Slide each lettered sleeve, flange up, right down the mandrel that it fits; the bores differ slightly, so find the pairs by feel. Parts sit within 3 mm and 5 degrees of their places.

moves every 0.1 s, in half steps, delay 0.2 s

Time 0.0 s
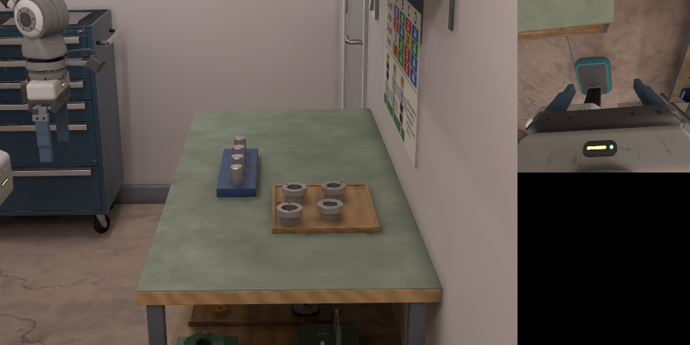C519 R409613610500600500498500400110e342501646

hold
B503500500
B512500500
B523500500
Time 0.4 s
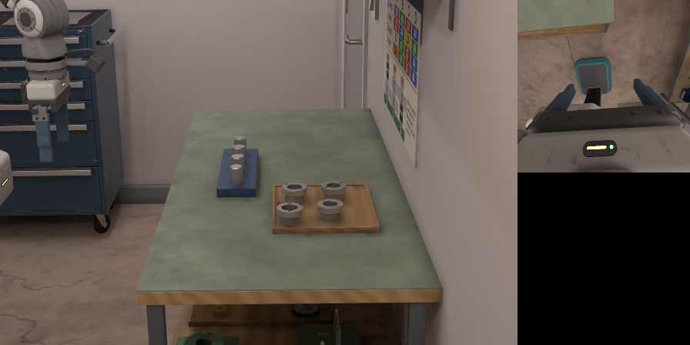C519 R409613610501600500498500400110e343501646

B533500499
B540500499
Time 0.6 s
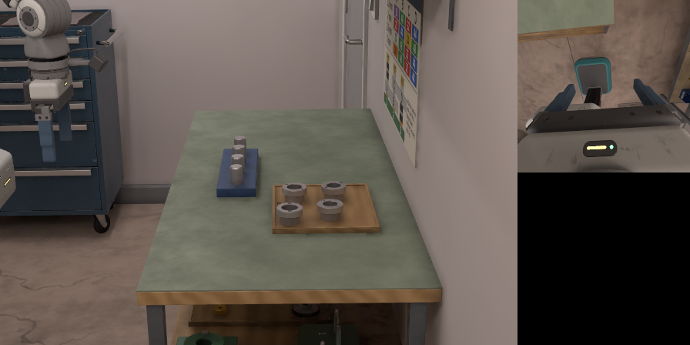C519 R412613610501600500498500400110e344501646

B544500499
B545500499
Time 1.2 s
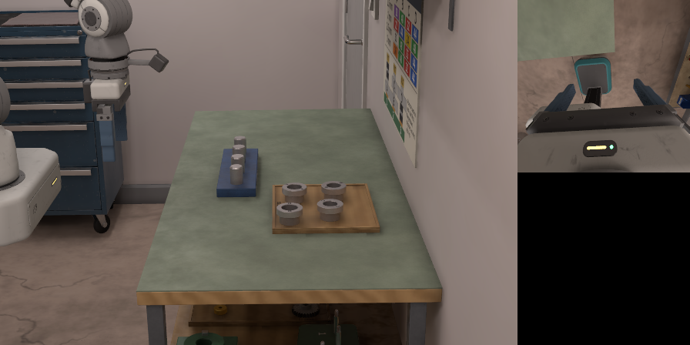C519 R439613609500600500498500400110e371501645

hold
hold
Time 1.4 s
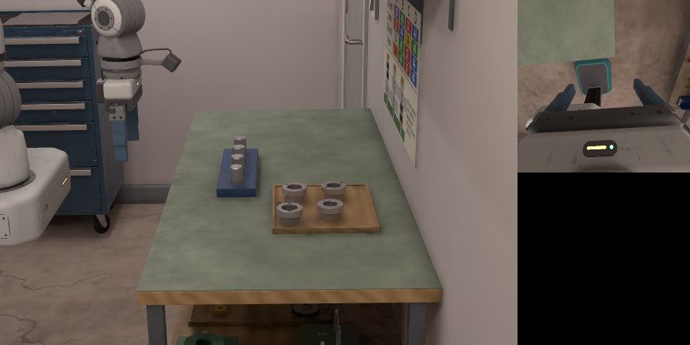C519 R442613609500600500498500400110e375501645

hold
hold
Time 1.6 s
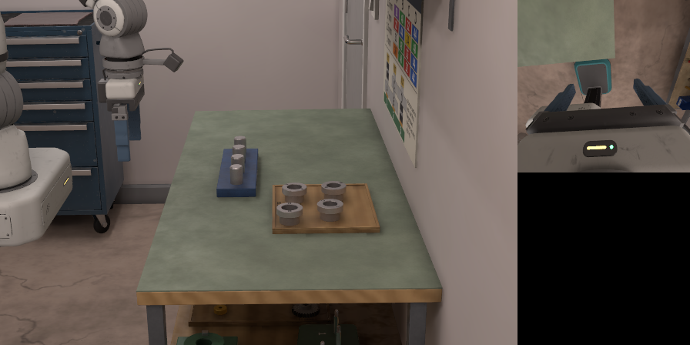C519 R441613609500600500498500400110e375501645

hold
hold
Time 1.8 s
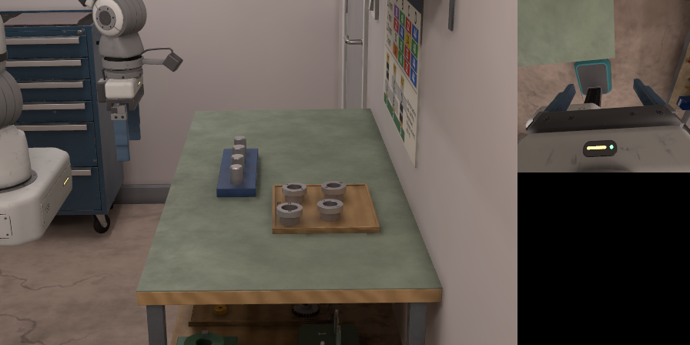C519 R442613609500600500498500400110e375501645

R517508515500504500462 B500500500
R536516530500510500500
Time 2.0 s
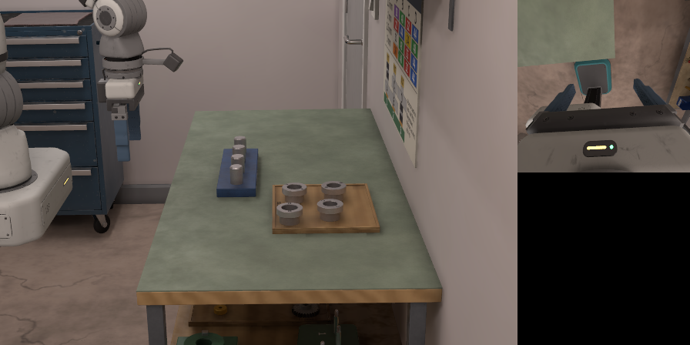C519 R442613609500600500498500400110e375501645

R559526550500516500500
R573532561500522500500
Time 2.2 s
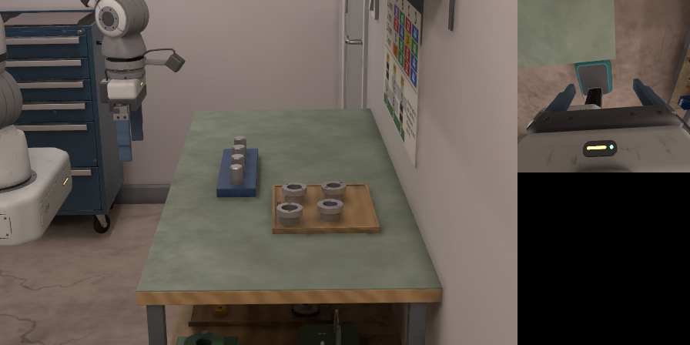C519 R445615612500600500495500400100e377501645

R582538571500524500500
R585540573500524500500
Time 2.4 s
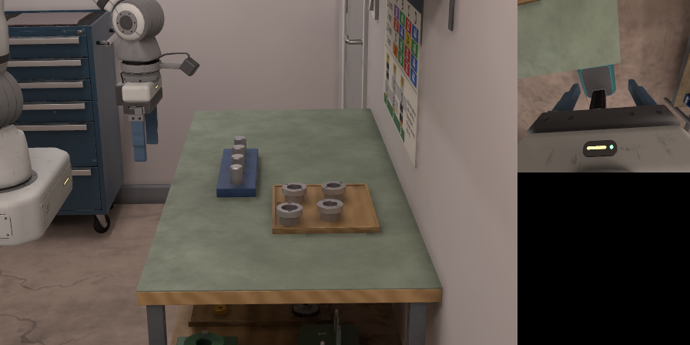C519 R452618618500600500488500401082e383502644

R587540574501524498500
R585538573501524498500
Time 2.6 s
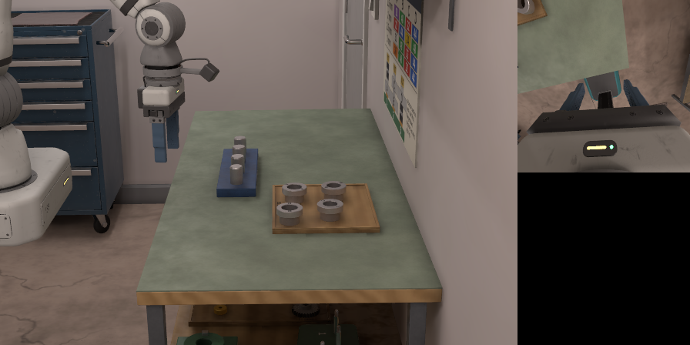C519 R461622626500600499479499402072e392504643

R585538573501524498500
R587538574501524498500
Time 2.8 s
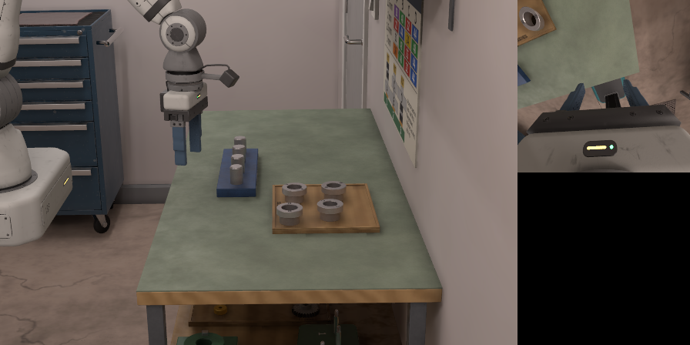C519 R467625631500600500473500404072e396505644

R587538574501524498500
R585540573500524500500
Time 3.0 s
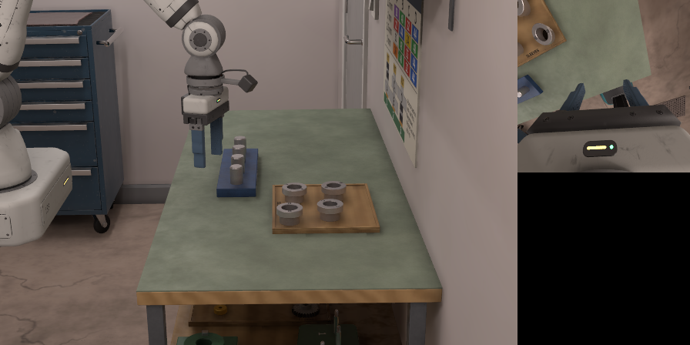C519 R476629639500600500465500406072e404508645

R585540573500524500500
R585542573501522498500
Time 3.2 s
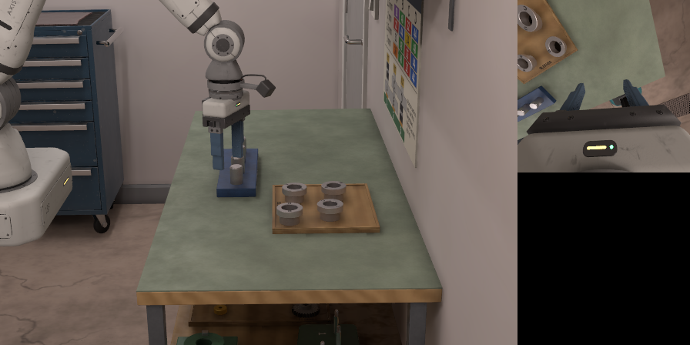C519 R485633646500600500457500410072e413512648

R583544572501522498500
R577550566501524498500
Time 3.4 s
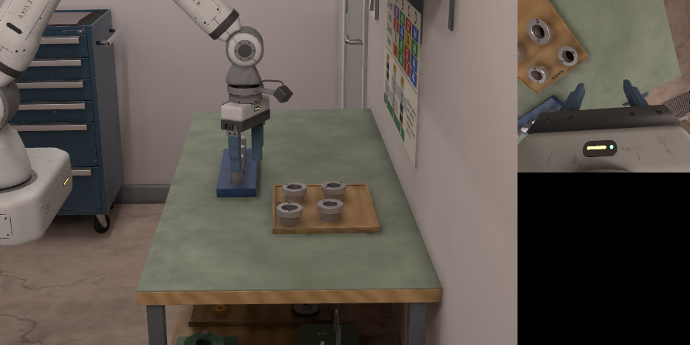C519 R496638656500600499448499415072e425519652

R566554554501524498500
R550554541501524498500
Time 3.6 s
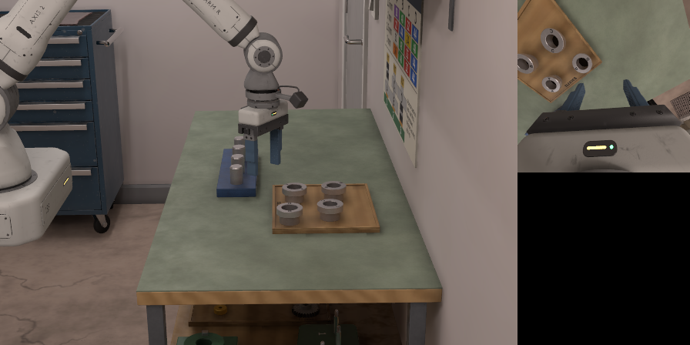C519 R504643663500600500441499419072e433526656

R530546524501520498500
R514536513501514498500
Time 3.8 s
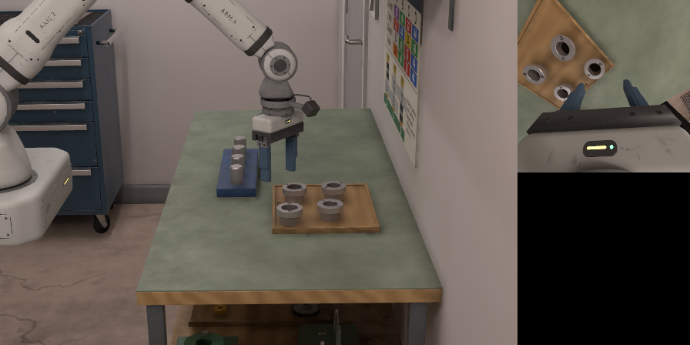C519 R508648666500600500436500423072e436529657

hold
R500506500500502500500
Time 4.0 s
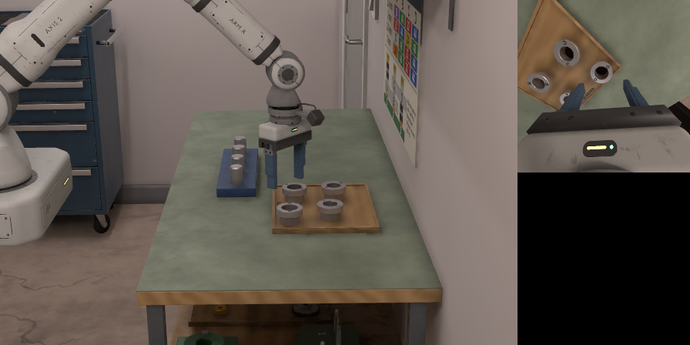C519 R511653669500600500430500429072e441534659

hold
hold
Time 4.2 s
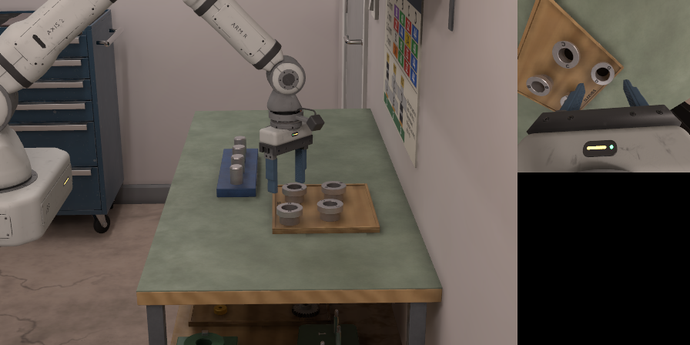C519 R511654669500600500429500429072e441535659

R504516498
R507532495
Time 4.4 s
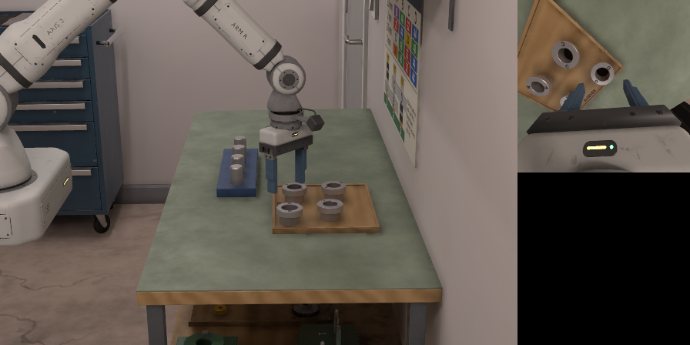C519 R511654669500600500429500429072e441535660

R508548493
R507552495
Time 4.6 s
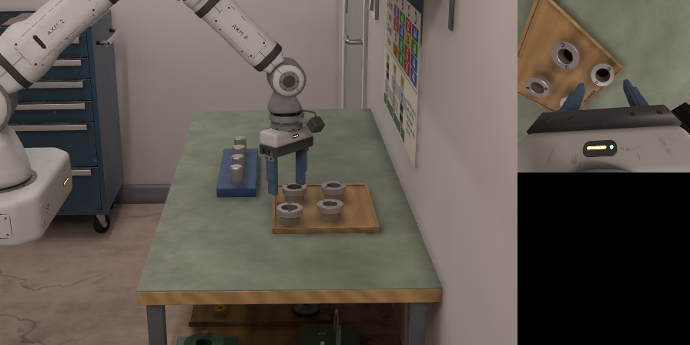C519 R512657669500600500429500429072e443537659

R503550499
R500540500500500500460
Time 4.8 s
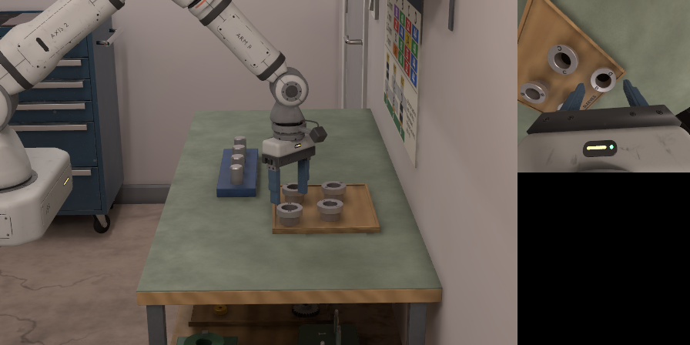C519 R513662668500600500429500429072e446540659

R500530500500500500460
R498520499501500498460
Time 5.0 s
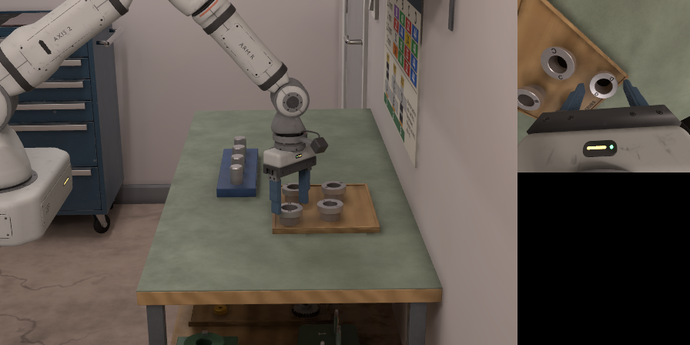C519 R513667668500600500429500429071e448543660

R498510499501500498460
R498504499500500500460
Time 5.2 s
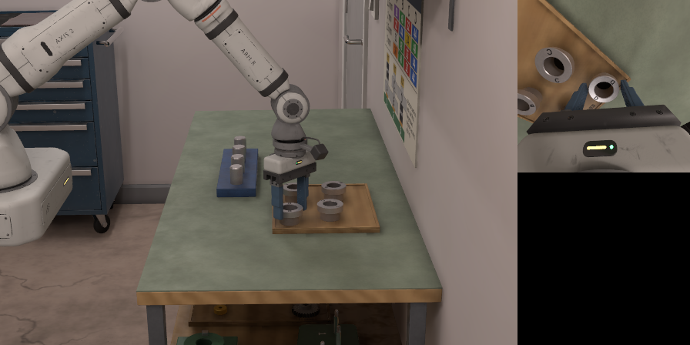C519 R513669668500600500429500429057e448544660

R500504500499500502490
R500504500500500500490
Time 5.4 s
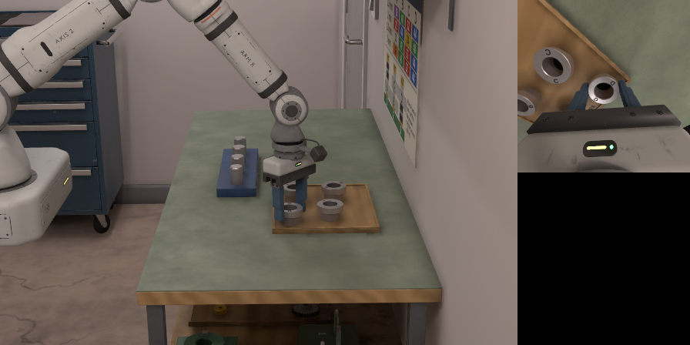C519 R513669668501600500429501429055e449544660

R500504500500500500490
hold
hold
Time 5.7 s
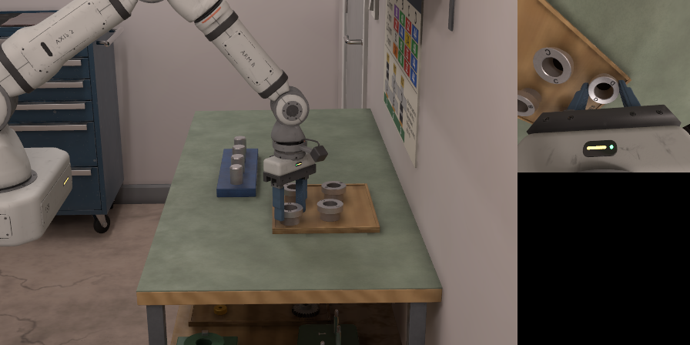C519 R513669668500600500429500429054e449544660

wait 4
R500482500
R499458502
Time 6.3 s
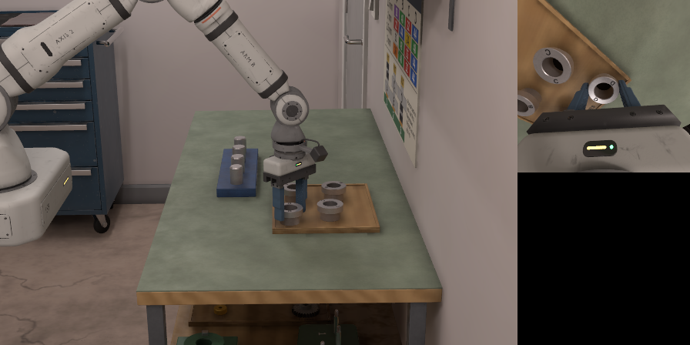C519 R513669668500600500429500429054e449544660

R500424504
R496404511
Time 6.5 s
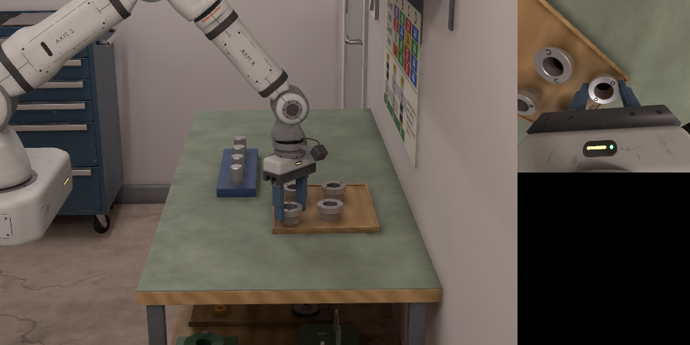C519 R513667668500600500429500429054e448544660

R492404537
R487424566
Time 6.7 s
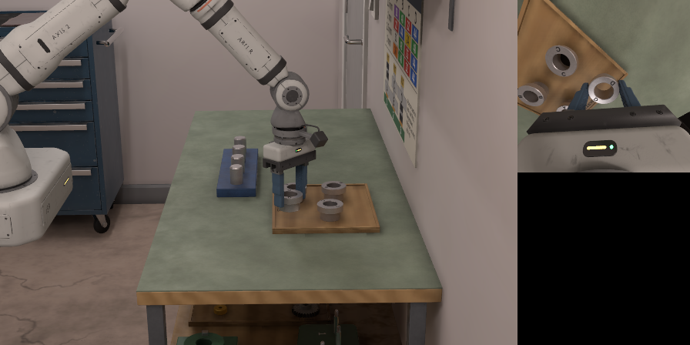C519 R513656669500600500429500429054e443537660

R483454592
R481480605
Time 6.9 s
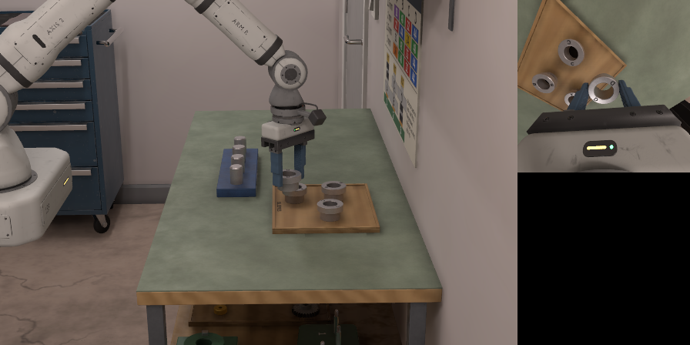C519 R511648675500600500429500429054e439533662

R480494609
R479498611
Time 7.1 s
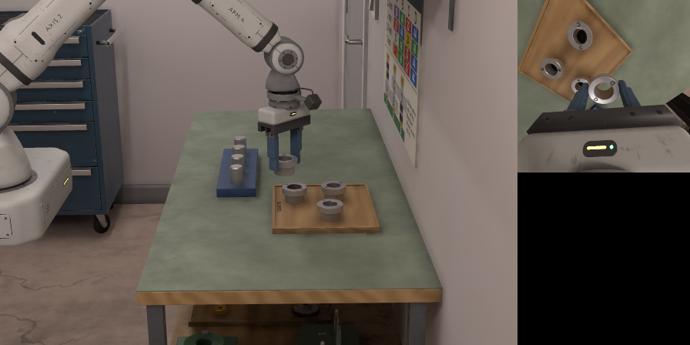C519 R510646683500600500429500429054e438532665

R479498611
R478500610
